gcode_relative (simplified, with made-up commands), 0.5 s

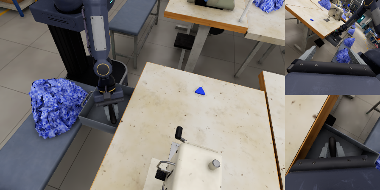R 439 -558 709, 23 -34 -91, -83 -56 0, 24. L 346 70 974, 25 -91 -32, -83 -38 42, 110. Camera 635 -874 1342, -14 59 -80, 95 30 5

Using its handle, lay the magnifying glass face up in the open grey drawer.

T1 G91 G1 X0.2 Y-0.3 Z-36.0 A-0.1 B0.0 C0.2 S0.0
T2 G91 G1 X0.0 Y0.1 Z0.0
